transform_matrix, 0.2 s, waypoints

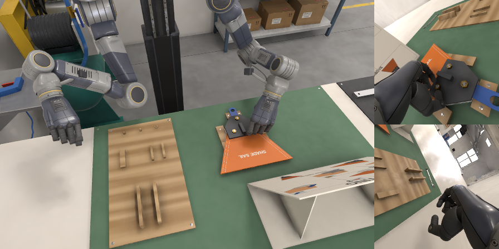R 458 -334 136, 38 -12 -92, 82 51 26, 10, tips 18 29 106, 18 65 108, 6 43 74, -10 40 66, -21 39 59. L 451 235 12, 0 -14 -99, -79 60 -8, 10, tips 18 -29 106, 18 -65 107, 6 -43 74, -10 -41 66, -21 -39 59. Base. Camera 909 -79 699, -61 11 -78, 22 98 -3
right matrix: -0.439 0.816 0.375 0.458 0.849 0.514 -0.124 -0.334 -0.294 0.264 -0.919 0.136; gripper: 0.010; thumb: 0.018 0.029 0.106; index: 0.018 0.065 0.108; middle: 0.006 0.043 0.074; ring: -0.010 0.040 0.066; little: -0.021 0.039 0.059
left matrix: -0.608 -0.794 -0.002 0.451 -0.786 0.602 -0.142 0.235 0.114 -0.085 -0.990 0.012; gripper: 0.010; thumb: 0.018 -0.029 0.106; index: 0.018 -0.065 0.107; middle: 0.006 -0.043 0.074; ring: -0.010 -0.041 0.066; little: -0.021 -0.039 0.059
base: 0.000 0.000 0.000

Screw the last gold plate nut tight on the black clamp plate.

right matrix: -0.440 0.816 0.375 0.458 0.849 0.514 -0.124 -0.334 -0.294 0.263 -0.919 0.136; gripper: 0.011; thumb: 0.018 0.029 0.107; ring: -0.010 0.040 0.065
left matrix: -0.482 -0.876 -0.010 0.450 -0.867 0.478 -0.141 0.235 0.128 -0.060 -0.990 0.012; gripper: 0.009; thumb: 0.018 -0.030 0.106; index: 0.018 -0.064 0.107; middle: 0.006 -0.043 0.073
